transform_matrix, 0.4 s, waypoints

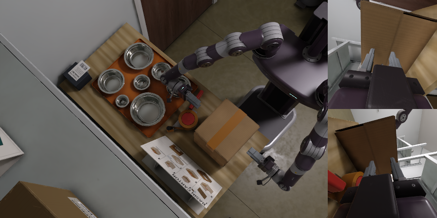R 460 -268 987, -1 100 1, 2 -1 100, 45. L 460 97 978, 0 -100 0, -1 0 -100, 45. Base. Camera 898 70 2649, -17 -26 -95, -70 71 -7
right matrix: -1.000 0.020 -0.009 0.460 -0.010 -0.013 1.000 -0.268 0.020 1.000 0.013 0.987; gripper: 0.045
left matrix: -1.000 -0.015 0.001 0.460 -0.001 -0.003 -1.000 0.097 0.015 -1.000 0.003 0.978; gripper: 0.045
base: 0.000 0.000 0.000

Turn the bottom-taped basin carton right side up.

right matrix: -1.000 0.014 -0.010 0.454 -0.010 -0.010 1.000 -0.266 0.014 1.000 0.010 0.990
left matrix: -1.000 -0.009 0.001 0.453 -0.001 -0.006 -1.000 0.100 0.009 -1.000 0.006 0.981
base: 0.019 -0.011 0.003
